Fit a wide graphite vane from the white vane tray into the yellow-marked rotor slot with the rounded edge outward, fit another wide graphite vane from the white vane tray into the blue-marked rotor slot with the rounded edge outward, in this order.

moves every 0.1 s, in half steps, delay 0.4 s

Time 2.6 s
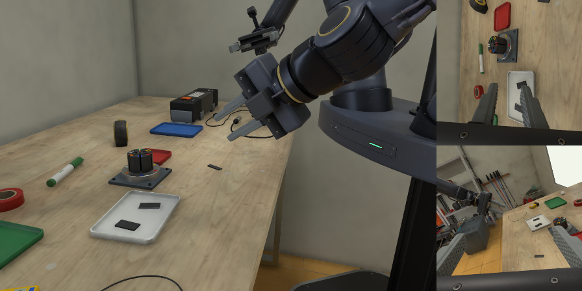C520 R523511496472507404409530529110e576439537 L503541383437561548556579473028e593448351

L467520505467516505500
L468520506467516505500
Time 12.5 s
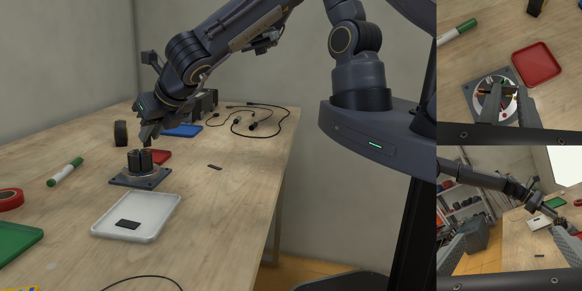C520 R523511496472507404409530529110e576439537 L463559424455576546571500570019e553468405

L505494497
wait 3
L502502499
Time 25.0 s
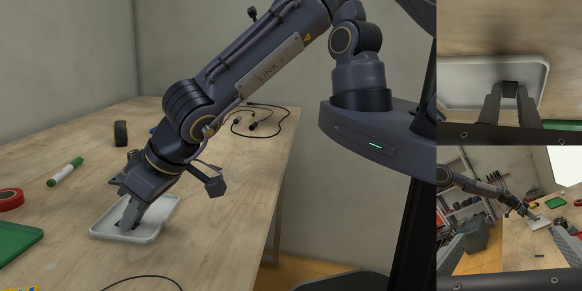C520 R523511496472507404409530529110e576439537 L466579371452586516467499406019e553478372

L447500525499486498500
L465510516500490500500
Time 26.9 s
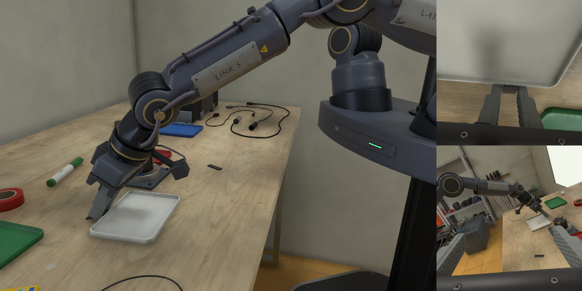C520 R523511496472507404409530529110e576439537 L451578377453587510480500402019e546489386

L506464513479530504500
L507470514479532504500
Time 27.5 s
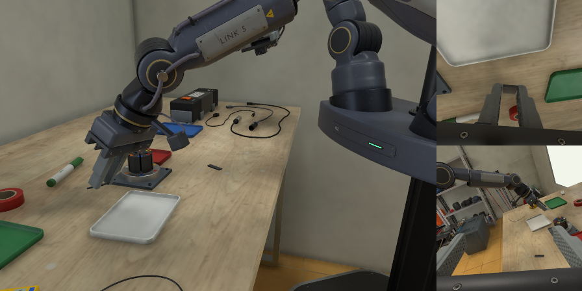C520 R523511496472507404409530529110e576439537 L452565381451587506457482411019e549478388

L507482517479528504500
L507484517477530505500
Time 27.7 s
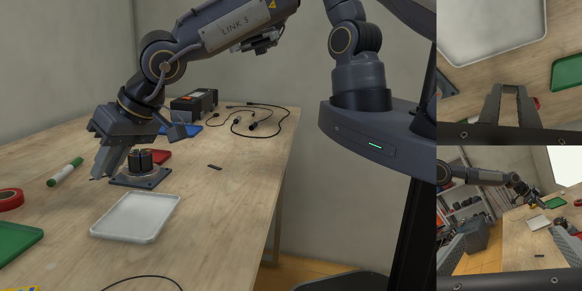C520 R523511496472507404409530529110e576439537 L452562382450587505448475418019e550475389

L508484516476530504500
L508484516478530503500
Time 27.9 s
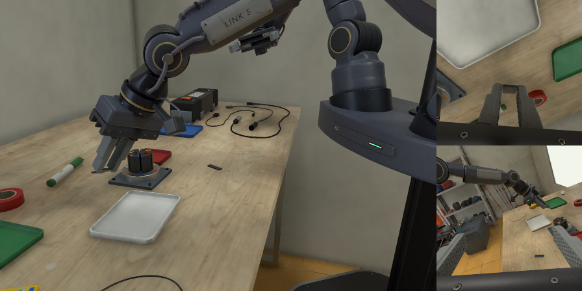C520 R523511496472507404409530529110e576439537 L453560384449586504439468428019e551472391

L508486516478528503500
L507488517478528503500
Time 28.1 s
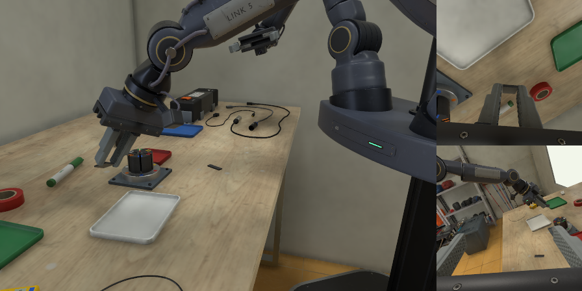C520 R523511496472507404409530529110e576439537 L453558386448586503432461437019e552470392

L507488517478528503500
L507490517478528503500
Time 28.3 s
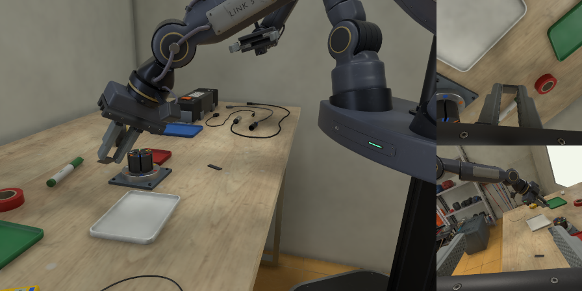C520 R523511496472507404409530529110e576439537 L454557388447585501426455450019e553468394

L507490517477530501500
L508490519477530501500
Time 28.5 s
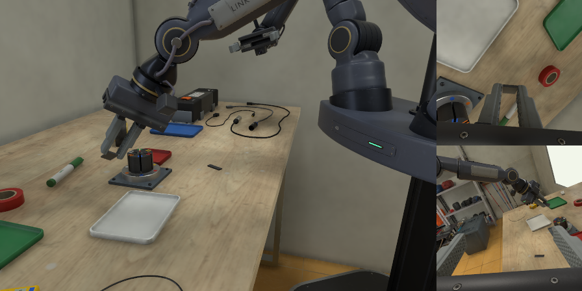C520 R523511496472507404409530529110e576439537 L454555390446584500422450462019e554466395

L509492518477528501500
L509492518477528501500
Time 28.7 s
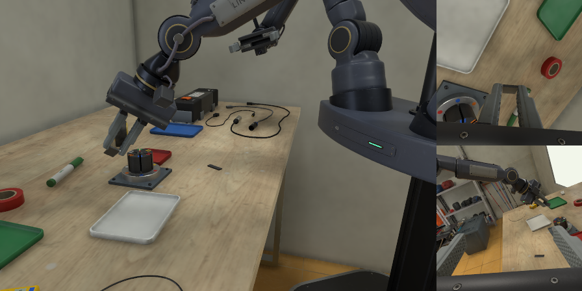C520 R523511496472507404409530529110e576439537 L455554392445584499419447475019e555465396

L507492517477528501500
L507492517477528501500
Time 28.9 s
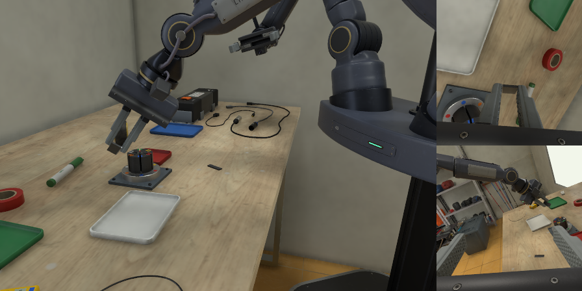C520 R523511496472507404409530529110e576439537 L455553394445583497417445489019e555464397

L507494517477528501500
L508494516476528499500
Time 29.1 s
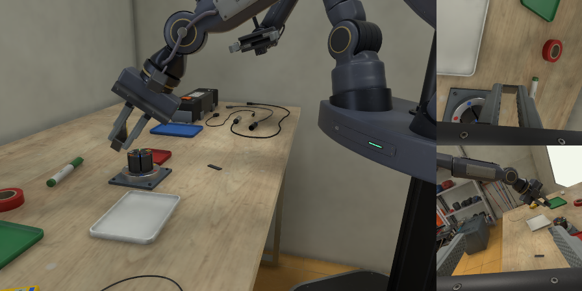C520 R523511496472507404409530529110e576439537 L456553397444583496417444504019e556463399

L508496516476528499500
L508496519476528499500
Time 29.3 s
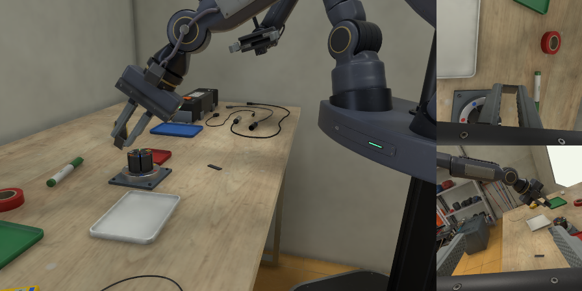C520 R523511496472507404409530529110e576439537 L457552399443582495418445517019e557462401

L507498517476528499500
L508498519476528499500
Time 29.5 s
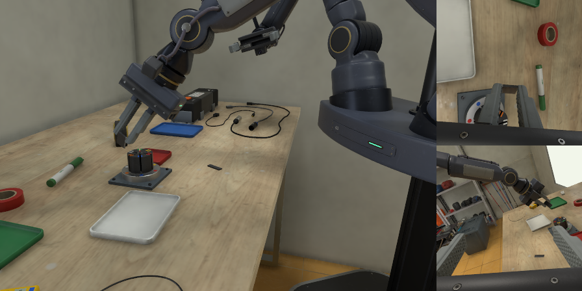C520 R523511496472507404409530529110e576439537 L457551401442582494421447531019e557461402

L509498518476528499500
L509500518476528499500
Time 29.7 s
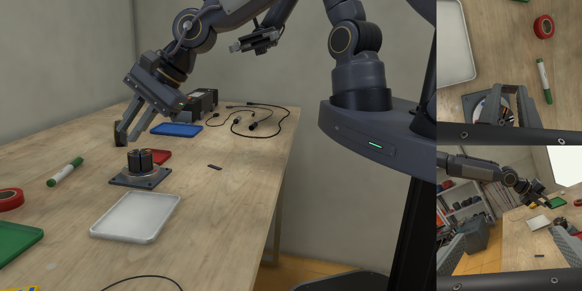C520 R523511496472507404409530529110e576439537 L458551403442581492425451544019e558461404

L507500517476526499500
L507502517474526498500
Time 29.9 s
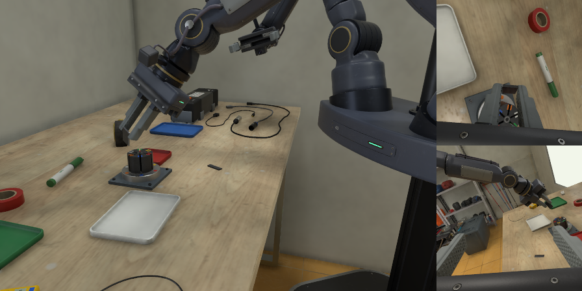C520 R523511496472507404409530529110e576439537 L458551405441580491430456556019e558460406

L507504517474526498500e503504527
L508506516474528498500e503506527
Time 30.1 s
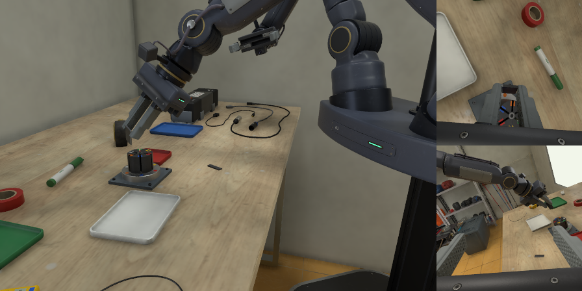C520 R523511496472507404409530529110e576439537 L459551407441580489437462567019e559460408

L507506517474528498500
L507508514474526498500
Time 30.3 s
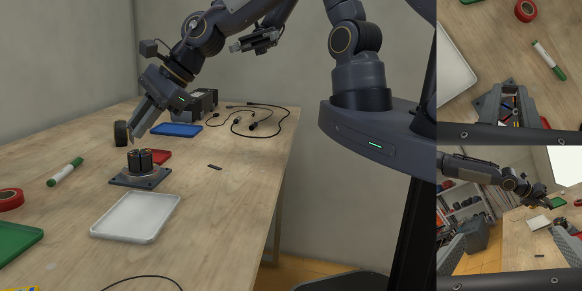C520 R523511496472507404409530529110e576439537 L459551409440579488444469577019e559460410

L508514516476526497500
L506522513482518498500
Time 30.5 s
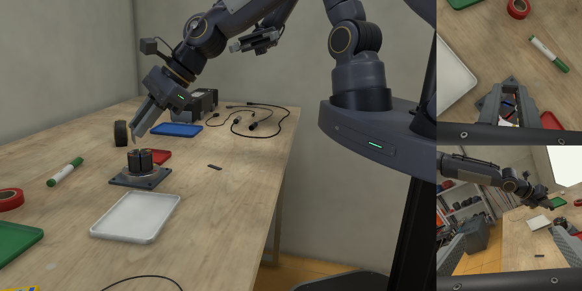C520 R523511496472507404409530529110e576439537 L460552411439578486454479587019e560460414

L505526511490510499500
L504516507496506501500
